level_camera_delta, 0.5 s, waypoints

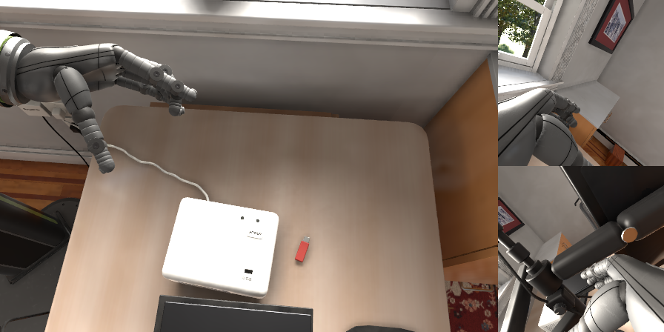R -489 366 -216, 41 29 86, 87 14 -47, 81, tips 13 -10 103, 18 89 104, 3 90 105, -11 90 102, -24 88 86. L -102 288 158, 67 37 -64, -69 -2 -73, 78, tips 13 10 103, 16 -89 104, 3 -71 103, -11 -77 103, -23 -82 88. Camera 781, -2 93 38, 100 3 0

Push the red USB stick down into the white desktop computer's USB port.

R500501500500500500500 L500500500500500500483i497500500m502535460r502543455l506551464
